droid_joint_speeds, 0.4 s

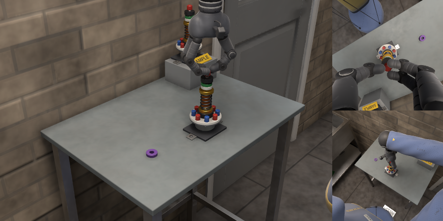R joints 125 19 -105 121 -70 26 138, 570 46 190, 1 0 -100, 58 81 0, 3, tips 0 -17 159, 15 8 158, -15 10 159. Torso joints 592. Camera -57 929 686, 57 -65 -50, -75 -66 -1

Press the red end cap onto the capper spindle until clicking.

[0.01, 0.00, 0.01, 0.00, -0.01, 0.01, 0.00, 1.00, 0.000, 0.000, 0.000, 0.000, 0.000, 0.000, 0.000, 0.000, 0.000, -0.001]
